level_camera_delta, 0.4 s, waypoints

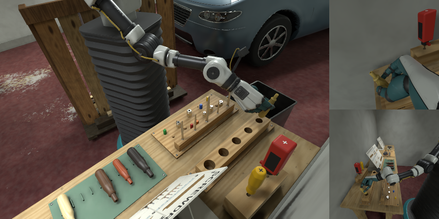R 325 473 504, 80 59 13, 16 0 -99, 9, tips 15 29 124, 15 63 126, 6 45 65, -10 42 58, -22 41 52. Base. Camera 598, -6 68 73, 100 9 0

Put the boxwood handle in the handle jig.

R500519498501500500491t501508498i501492498m500500500r500500500l501499501 B500500500
